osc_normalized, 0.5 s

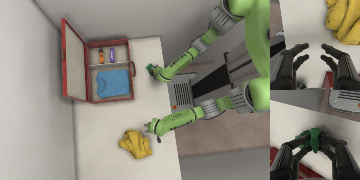R 379 -99 22, 10 -36 -93, -24 90 -37, 14, tips 18 -17 143, 18 13 142, -18 12 142, -18 -12 142. L 454 282 111, 0 0 -100, 100 9 0, 33, tips 18 25 147, 18 -25 147, -18 -25 147, -18 25 147. Base. Camera 565 253 1257, -2 -19 -98, -99 11 -1

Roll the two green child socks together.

[0.011, -0.036, 0.010, 0.107, 0.023, -0.001, 0.99, 0.000, 0.037, -0.007, 0.000, -0.040, -0.009, 0.000, -0.039, -0.010, 0.000, 0.042, -0.010, 0.000, 0.000, 0.000, 0.000, 0.000, 0.000, 0.47, 0.000, 0.000, 0.000, 0.000, 0.000, 0.000, 0.000, 0.000, 0.000, 0.000, 0.000, 0.000, 0.000, 0.000, 0.000]
